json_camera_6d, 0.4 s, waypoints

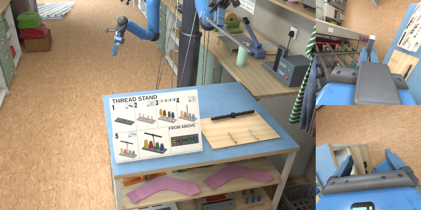R -308 -367 2091, -31 92 25, -19 -32 93, 94. L 243 -322 1189, -10 96 -26, -30 22 93, 11. Base. Camera 1836, 2 -84 -54
{"right": {"position": [-0.308, -0.367, 2.091], "rotation": [-0.934, -0.238, -0.268, -0.186, -0.317, 0.930], "gripper": 0.094}, "left": {"position": [0.243, -0.322, 1.189], "rotation": [-0.949, -0.171, -0.265, -0.299, 0.223, 0.928], "gripper": 0.011}, "base": [0.000, 0.000, 0.000]}

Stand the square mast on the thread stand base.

{"right": {"position": [-0.309, -0.367, 2.091], "rotation": [-0.934, -0.238, -0.268, -0.186, -0.316, 0.930], "gripper": 0.094}, "left": {"position": [0.102, -0.314, 1.248], "rotation": [-0.755, -0.620, -0.213, -0.385, 0.156, 0.910], "gripper": 0.000}, "base": [0.000, 0.000, 0.000]}
